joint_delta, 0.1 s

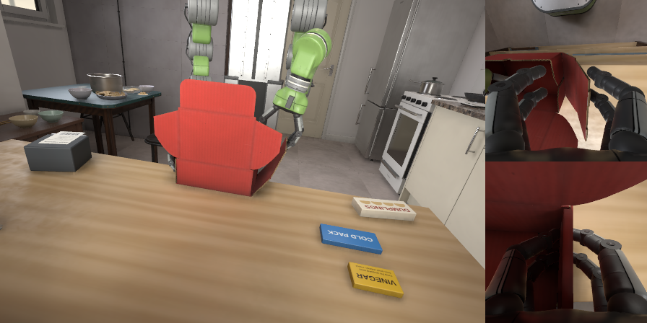R joints -24 -32 47 83 137 71 -87, 518 -98 778, 68 -7 -73, 4 -99 14, 3, tips 19 -12 145, 18 7 144, -18 3 144, -18 -16 142. L joints 3 -32 79 71 119 165 14, 420 159 885, -2 -22 -97, 9 97 -23, 56, tips 19 36 147, 18 -36 146, -18 -36 147, -18 37 147. Torso joints 666. Base. Camera 1121 180 1103, -91 -15 -40, -20 98 9

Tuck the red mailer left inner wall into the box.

R487521446512472472546497t500526485i500466475m500467475r500526486 L417520538442544434655501t500500500i500500500m500500500r500496499 T503 B500500500
